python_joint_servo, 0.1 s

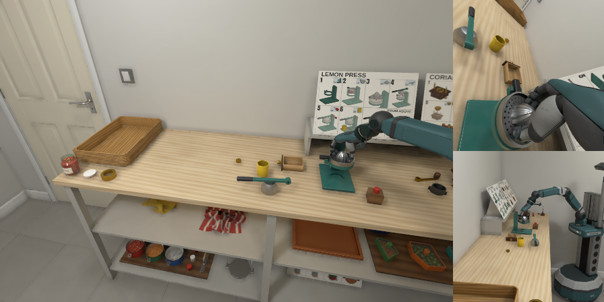R joints -7 35 62 44 -14, 754 91 135, 6 -14 -99, 95 31 1, 52, tips 15 13 124, 21 80 126, 4 81 125. Torso joints 468. Base. Camera 25 779 725, 82 -21 -53, -27 -96 -3
arm.servo_j([-0.122, 0.615, 1.078, 0.774, -0.245])
arm.gripper.move(0.052)
arm.move_thumb(0.015, 0.013, 0.124)
arm.move_index(0.021, 0.080, 0.126)
arm.move_middle(0.004, 0.081, 0.125)
torso.move(0.468)
base.move(0.000, 0.000, 0.000)

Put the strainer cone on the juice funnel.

arm.servo_j([-0.122, 0.617, 1.017, 0.834, -0.246])
